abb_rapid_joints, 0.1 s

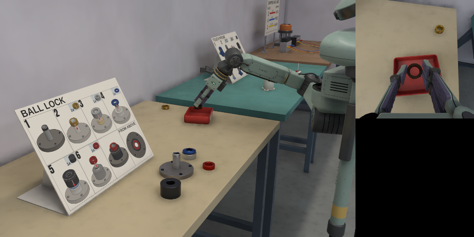R joints 60 90 -68 111 -96 78 24, 795 12 942, 52 26 -81, 45 -89 -1, 36. Torso joints 581. Base. Camera -257 1260 1423, 65 -69 -32, -73 -69 0
MoveAbsJ [60.2,90.4,-68.4,110.5,-96.1,77.5,24.5], vmax, fine, tool0;
g_MoveTo 35.9;
Set_torso [580.6];
Set_base [0.0,0.0,0.0];

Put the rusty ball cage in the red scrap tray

MoveAbsJ [60.6,89.9,-69.4,110.9,-97.5,76.9,24.5], vmax, fine, tool0;
g_MoveTo 27.8;
